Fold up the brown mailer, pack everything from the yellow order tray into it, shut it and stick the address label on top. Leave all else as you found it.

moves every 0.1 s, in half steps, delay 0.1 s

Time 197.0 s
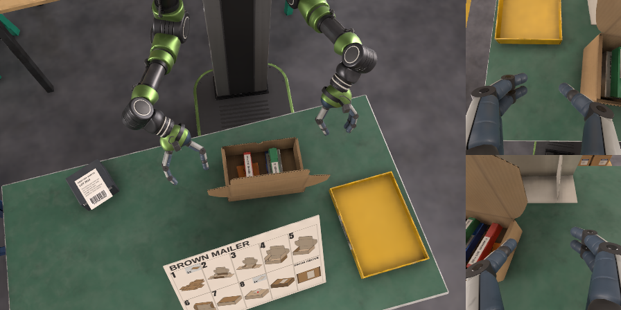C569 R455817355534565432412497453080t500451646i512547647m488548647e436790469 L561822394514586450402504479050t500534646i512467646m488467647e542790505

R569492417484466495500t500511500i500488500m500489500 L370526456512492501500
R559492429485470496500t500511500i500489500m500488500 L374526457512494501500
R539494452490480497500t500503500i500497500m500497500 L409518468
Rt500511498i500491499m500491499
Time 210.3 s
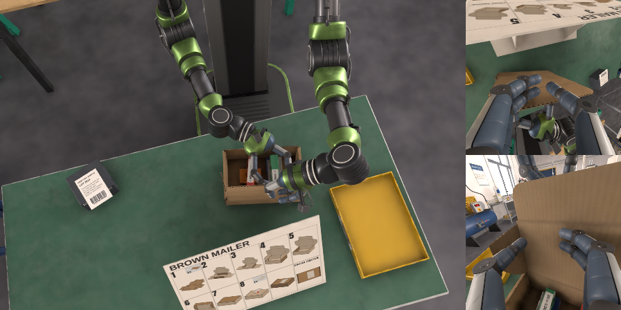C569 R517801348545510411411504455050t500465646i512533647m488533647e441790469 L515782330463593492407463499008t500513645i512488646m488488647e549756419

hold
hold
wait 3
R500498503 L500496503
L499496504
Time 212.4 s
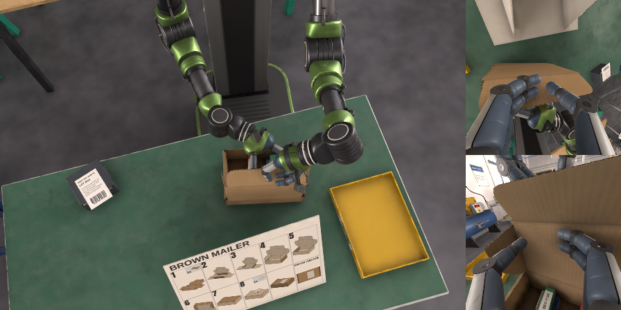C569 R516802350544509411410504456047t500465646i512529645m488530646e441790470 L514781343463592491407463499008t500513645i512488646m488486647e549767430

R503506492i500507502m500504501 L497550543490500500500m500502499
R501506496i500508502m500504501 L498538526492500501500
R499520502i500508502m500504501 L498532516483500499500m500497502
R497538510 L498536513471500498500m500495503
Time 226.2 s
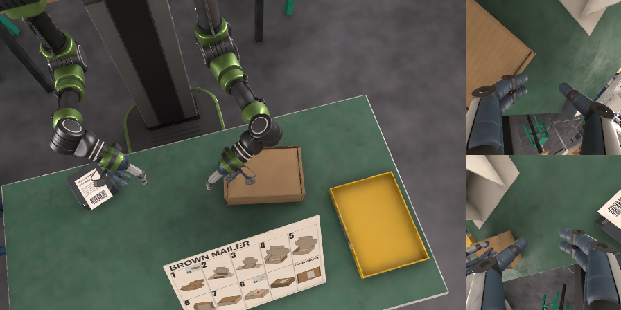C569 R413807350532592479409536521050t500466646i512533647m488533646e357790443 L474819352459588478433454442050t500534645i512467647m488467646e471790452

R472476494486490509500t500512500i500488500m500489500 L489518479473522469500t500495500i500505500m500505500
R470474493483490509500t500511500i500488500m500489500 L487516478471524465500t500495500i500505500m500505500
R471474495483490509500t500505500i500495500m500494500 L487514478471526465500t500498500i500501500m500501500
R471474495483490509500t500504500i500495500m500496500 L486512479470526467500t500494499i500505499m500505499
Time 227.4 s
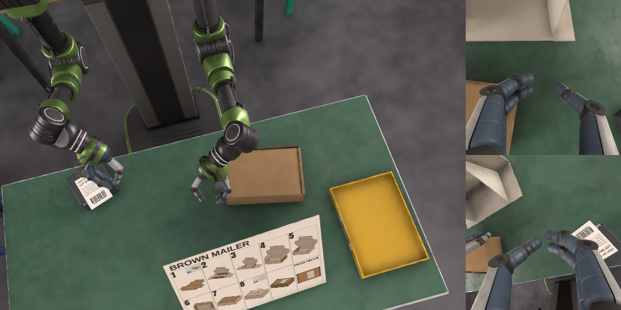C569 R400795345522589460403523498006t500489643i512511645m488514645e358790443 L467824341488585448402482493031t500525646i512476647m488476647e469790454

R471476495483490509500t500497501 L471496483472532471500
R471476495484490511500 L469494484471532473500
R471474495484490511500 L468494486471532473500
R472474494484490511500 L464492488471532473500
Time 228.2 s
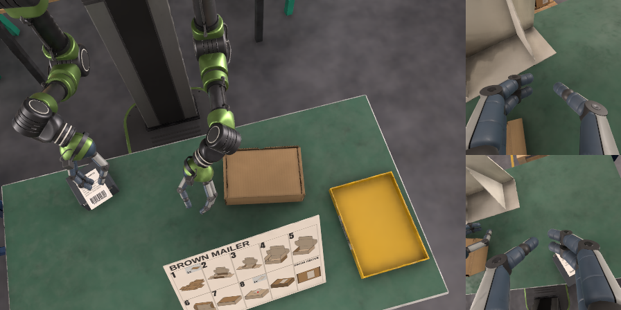C569 R390787343517582446402509483015t500484645i512515647m488515647e359790442 L457822334490567426406518529032t500525645i512476647m488476647e467790456

R471474495483490509500 L455490496472534474500
R474476495484490511500 L454490498472536474500
R481484498 L454490500474536475500
R490490500495496504500 L450490502474536475500
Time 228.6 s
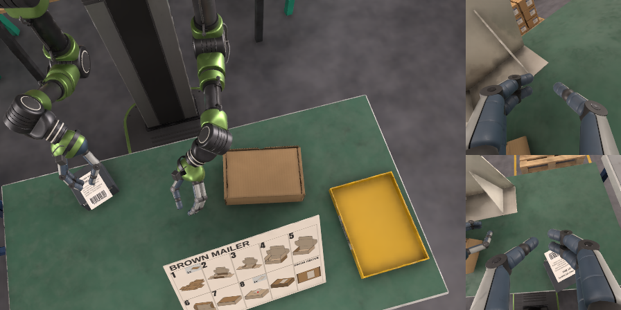C569 R386783341516578439403502477015t500484645i512515647m488515647e360790441 L449820333484556419417537542032t500525645i512476647m488476647e467790457

L451490505474536475500
R499498502 L450492507473536477500
L450492510473538477500
L448492513474538478500
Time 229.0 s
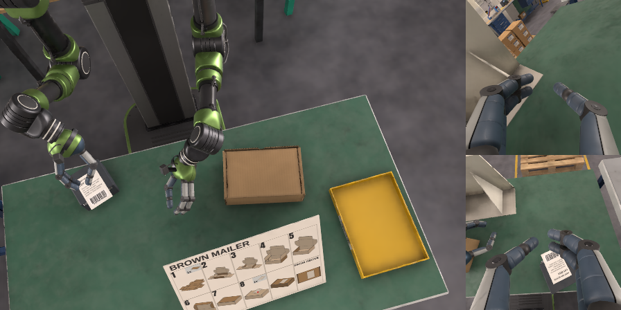C569 R384782341516577438403500475015t500484645i512515647m488515647e360790440 L440819333473546415436557551032t500525645i512476647m488476647e466790458

L446494514474538478500
L445494516474538478500
L445496519474538478500
L446496522475538476500
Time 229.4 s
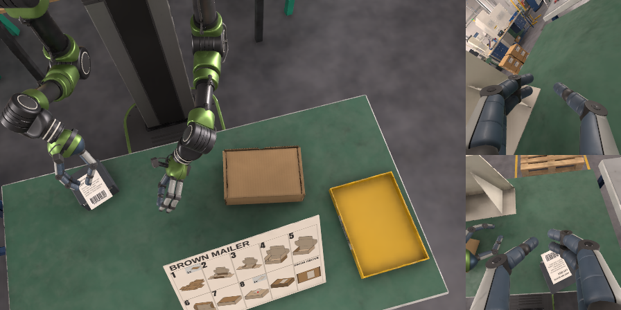C569 R384782341516577438403500475015t500484645i512515647m488515647e360790440 L432818335462538416453570553032t500525645i512476647m488476647e466791459

L448498526475538476500
L447498527474540478500
L448500528474540478500
L449500531476540479500
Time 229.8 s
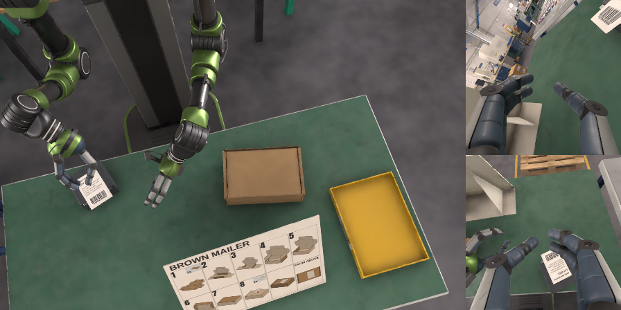C569 R384782341516577438403500475015t500484645i512515647m488515647e360790440 L423817339448533421475583550032t500525645i512476647m488476647e466791460

L450502532476540479500
L451502535476540479500
L452506536476540479500
L453506539476540479500
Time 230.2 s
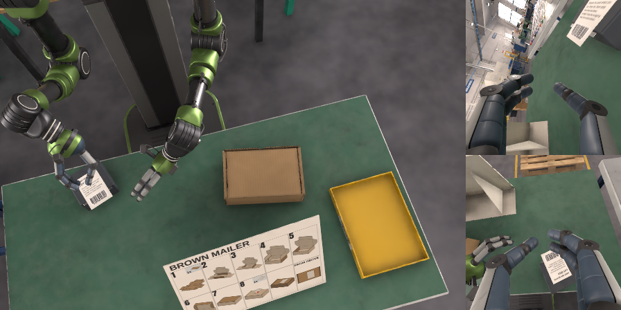C569 R384782341516577438403500475015t500484645i512515647m488515647e360790440 L413818345433529431498592540032t500525645i512476647m488476647e466791461

L454508540477542480500
L454510543477542480500
L457516543479540479500
L458526538481536483500
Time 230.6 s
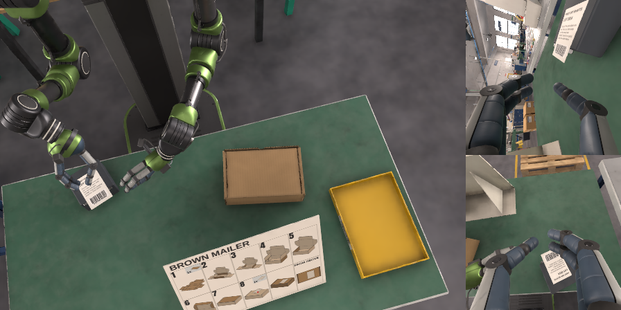C569 R384782341516577438403500475015t500484645i512515647m488515647e360790440 L406819350423529443515595528032t500525645i512476647m488476647e466791461

L458558518487526488500
L459588501
L469578491
L484548495
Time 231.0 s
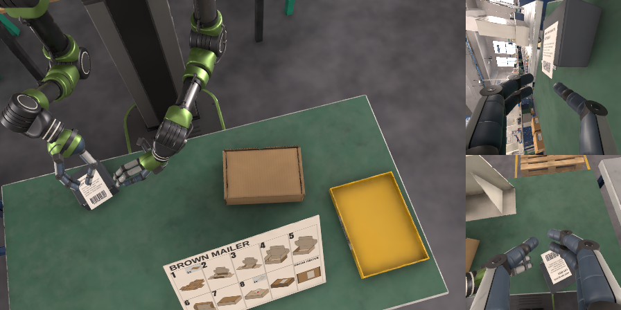C569 R384782341516577438403500475015t500484645i512515647m488515647e360790440 L399827354417531453526595516032t500525645i512476647m488476647e466791460

hold
L500502503
hold
hold
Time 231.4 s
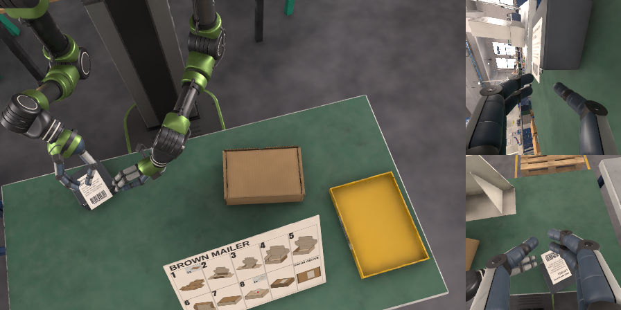C569 R384782341516577438403500475015t500484645i512515647m488515647e360790440 L397833353417531454527595515032t500525645i512476647m488476647e465790458

L478500489
L460500477
L446500472498500499500
L449500474
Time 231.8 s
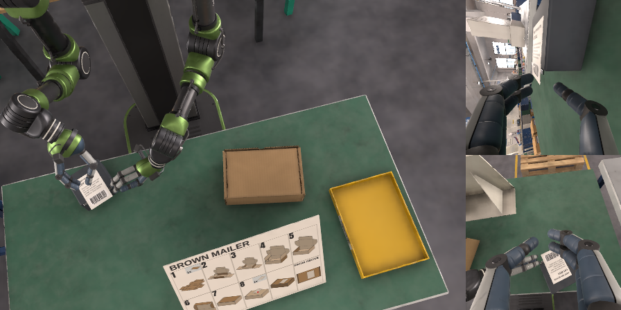C569 R384782341516577438403500475015t500484645i512515647m488515647e360790440 L394833352417531454526595516032t500525645i512476647m488476647e464790456

L457498477
L465498483
L478498489
L488500496
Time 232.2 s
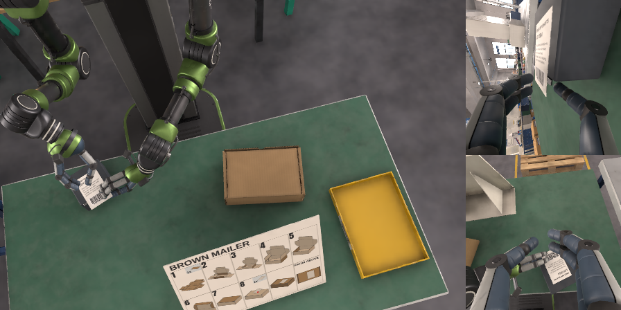C569 R384782341516577438403500475015t500484645i512515647m488515647e360790440 L386833347417531453527595515032t500525645i512476647m488476647e461790449

hold
hold
hold
Lt500496500i500505500m500505500
Lt500495500i500506500m500506500
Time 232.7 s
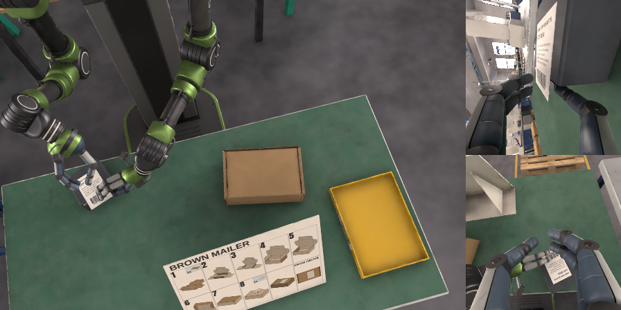C569 R384782341516577438403500475015t500484645i512515647m488515647e360790440 L385833347417531453527595515032t500525645i512476647m488476647e460789449

Lt500495500i500506500m500506500
Lt500495500i500506500m500506500
Lt500495500i500506500m500506500
Lt500495500i500506500m500506500
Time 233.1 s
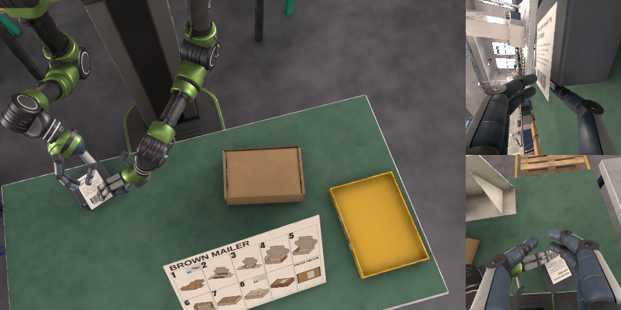C569 R384782341516577438403500475015t500484645i512515647m488515647e360790440 L385833347417531453527595515020t500519645i512483647m488482647e460789449

Lt500495500i500506499m500506499
Lt500495500i500506499m500506499
Lt500495500i500506500m500506500
Lt500495500m500505500
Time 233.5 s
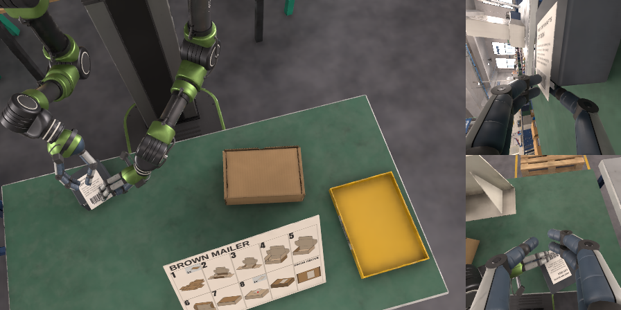C569 R384782341516577438403500475015t500484645i512515647m488515647e360790440 L385833347417531453527595515005t500512645i512491646m488490646e460789449

Lt500495500i500505500m500505500
Lt500495500i500501500
Lt500493496i500507497m500506497
Lt500485491i500514493m500512493
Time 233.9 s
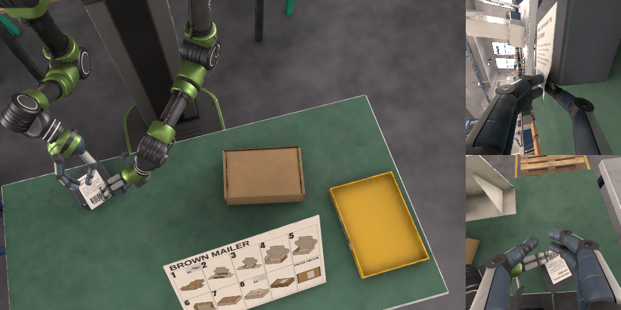C569 R384782341516577438403500475015t500484645i512515647m488515647e360790440 L385833347417531453527595515000t500509646i512492648m488493647e461789449

Lt500479487i500519490m500518491
Lm500516491
Lm500517492
Lm500516492
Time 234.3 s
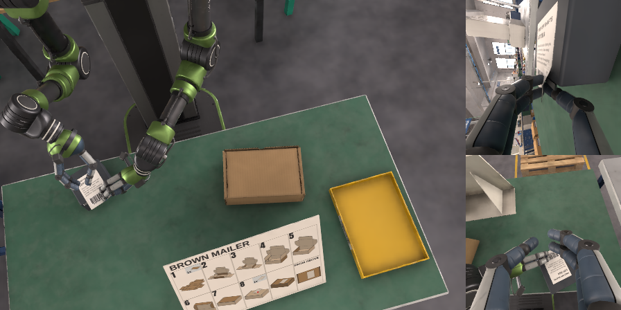C569 R384782341516577438403500475015t500484645i512515647m488515647e360790440 L385833347417531453527595515000t500506644i512494646m488495646e460789449

Li500518491
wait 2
L502480504489500492500
L500460503476500482500
L498440503464500475500
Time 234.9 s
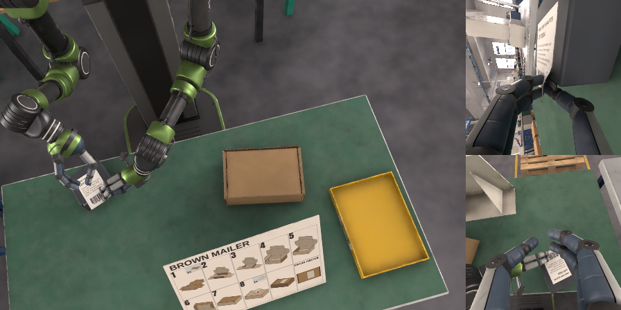C569 R384782341516577438403500475015t500484645i512515647m488515647e360790440 L385832347418531453529595513000t500506644i512494646m488495646e461790450

L499428502461500473500
L501418506465500476500
R505500504 L511412508473500482500
R523508510499502502500 L539422512482504491500
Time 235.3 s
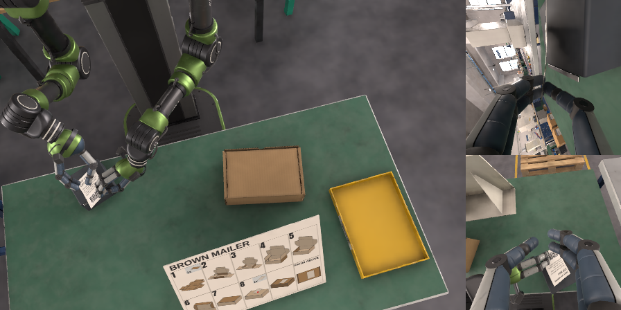C569 R384782341516577438403500475015t500484645i512515647m488515647e360790440 L385822347422533447541591496000t500506644i512495646m488495646e461790453

R545516520500504503500 L573442516488508496500
R573526530500506503500 L608464517492514501500
R592534537502508501500 L631482519493518502500
R601538542502508501500 L644492519494520505500
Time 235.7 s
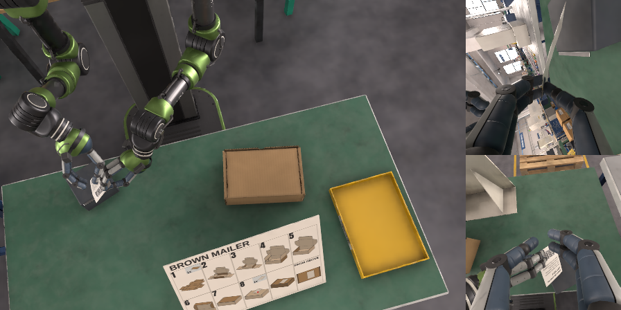C569 R390784343514577438403499477015t500484645i512516647m488515647e359790444 L394812348421532447545588486000t500506644i512495646m488495646e465791459

R603540543502508501500 L647496519494522505500
R604540542500508503500 L647496519494522505500t500482490
R604540542502508501500 L645498517492520504500
R604540542502508501500 L645498517493520502500
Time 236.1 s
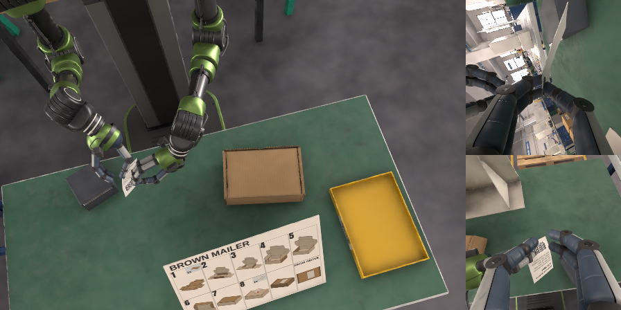C569 R409792350509578438402497482015t500484645i512515647m488515647e351789448 L420811352414528457540589477000t500506644i512495646m488495646e466791465

R604538542502508501500 L645498517493520502500
R604538542502508501500 L647498519493522502500
R604538542502506501500 L647498519492522504500
R603540543502506501500 L647498519493522502500
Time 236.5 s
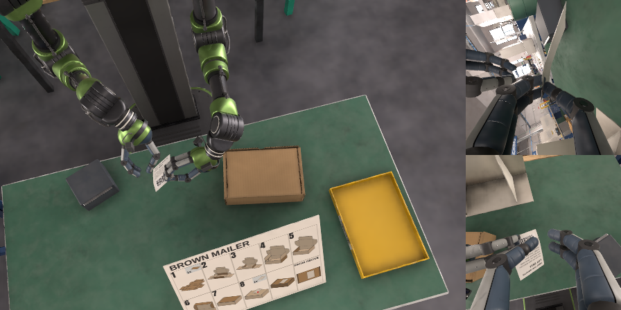C569 R423798355505579438401496487015t500484645i512515647m488515647e350790445 L441810354410525465536589470000t500506644i512495646m488495646e466791463

R603540543502508501500 L645496517495522504500
R603540543502508501500 L645496517495522504500
R604540542502508501500 L645496517495522504500
R604540542503508502500 L647498519493522502500
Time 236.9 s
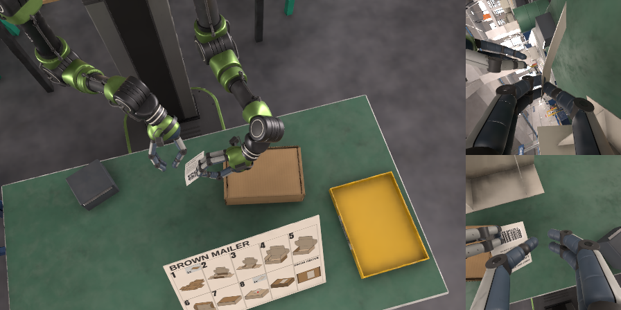C569 R442805363501579439400495492015t500484645i512515647m488515647e356791436 L468810358405521477529588462000t500506644i512495646m488495646e474790450

R604540542503508502500 L647498519493522502500m500517491
R603538543503508502500 L645498517493520502500
R603538543502508501500 L645496517495520504500
R601538542502508501500 L644496519496520502500
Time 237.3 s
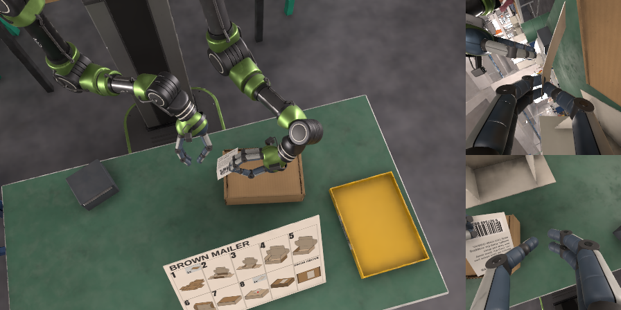C569 R457811368497580440400493497015t500484645i512515647m488515647e365790432 L489810360403519486523587456000t500506644i512495646m488495646e484787442

R597536538502506501500 L635494517494520501500
R568526529502504501500 L596494513496516499500
L551496509
hold
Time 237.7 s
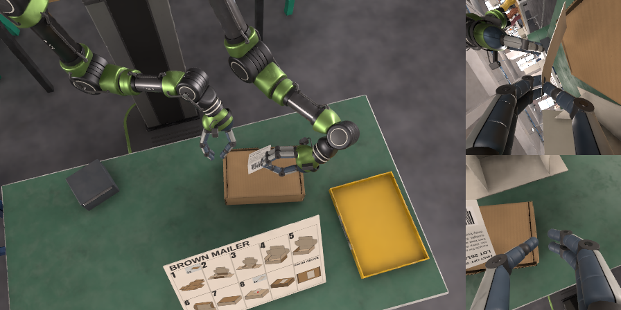C569 R474818375493580441400491501015t500483645i512515647m488515647e379788429 L513810363401517497516586451000t500506644i512495646m488495646e501778431

R498498503
L494496501500500500500
hold
hold
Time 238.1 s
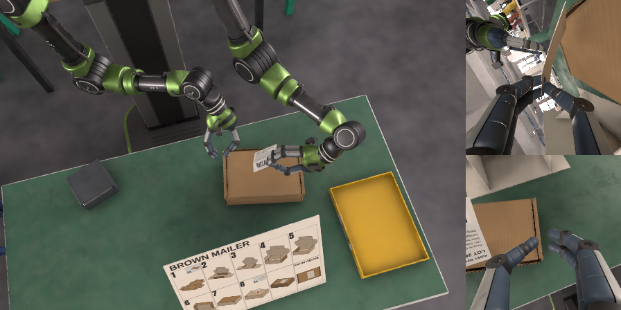C569 R475818375493580441400492501015t500483645i512515647m488515647e379788429 L514809364402517498516586451000t500506644i512495646m488495646e501778431

hold
hold
R496498499 L496498499
hold
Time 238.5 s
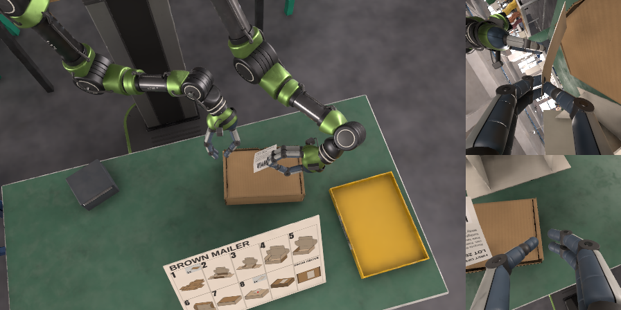C569 R475818375493580441400492501015t500483645i512515647m488515647e379788429 L514810363401517498516586451000t500506644i512495646m488495646e502778431

hold
hold
hold
R521502496506500499500 L497506500
R543506490511500498500 L496512502
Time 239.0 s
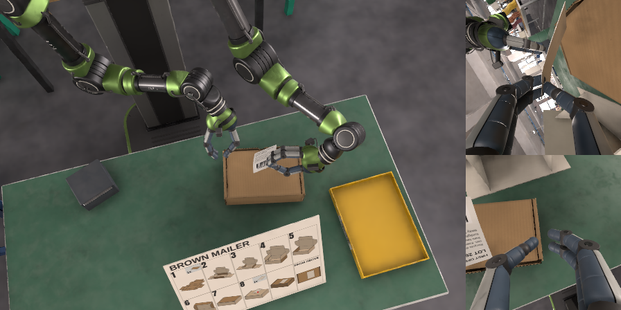C569 R475818375493580441400492501015t500483645i512515647m488515647e379788429 L514810363401517498516586451000t500506644i512495646m488495646e502778431

R561508483516500499500 L496518502
R566508482517500501500 L497520500t500483491
R565508487519500502500 L497522498
R562508494520500500500 L495522496
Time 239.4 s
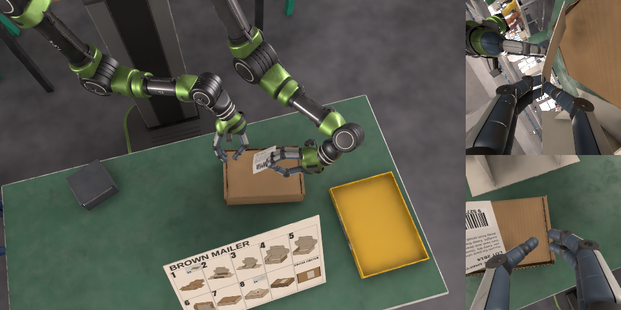C569 R483820373493584447400492500015t500483645i512515647m488515647e388786426 L514812363401517498516586451000t500506644i512495646m488495646e502778431

R558508499523500500500 L495524494
R556508502523500500500 L496526492
R556504502523500500500 L498528486
R556504502522500501500 L498530483
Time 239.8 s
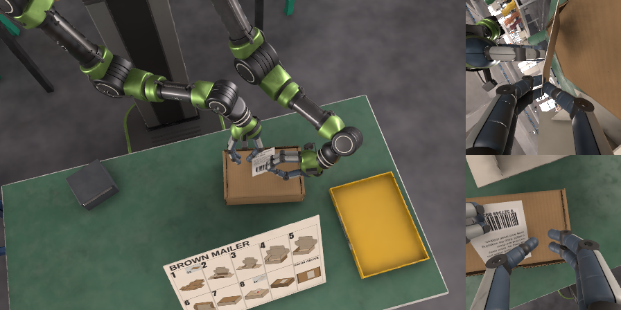C569 R495822372492591459400491499015t500483645i512515647m488515647e401780421 L513817362401517498516586451000t500506644i512495646m488495646e503777429

R564508498523500500500 L499526484
R568518494524500501500 L498518489
R556534492521500499500
R534544491
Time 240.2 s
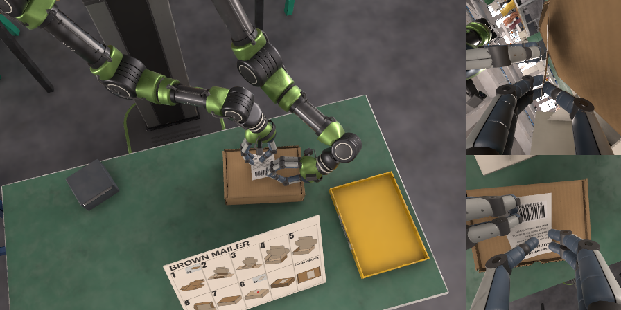C569 R505824372491595471401490498015t500483645i512515647m488515647e412772416 L514821359401517498515586451000t500506644i512495646m488495646e505775426

R515544494507500498500 L497498500
R504532498
R500520500 L496498502
Rt500499501
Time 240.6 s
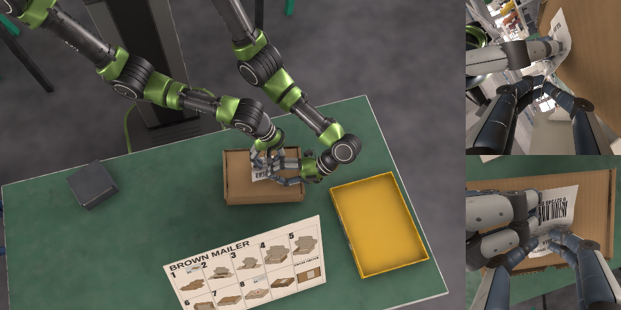C569 R509829371492596475400491498014t500485645i512517647m488515647e415770414 L514821359401517498516586451000t500507644i512495646m488495646e504775426

Ri500498500 Li500517491m500518490
Rt500497502i500497500
Ri500496499
Rt500496502i500495499
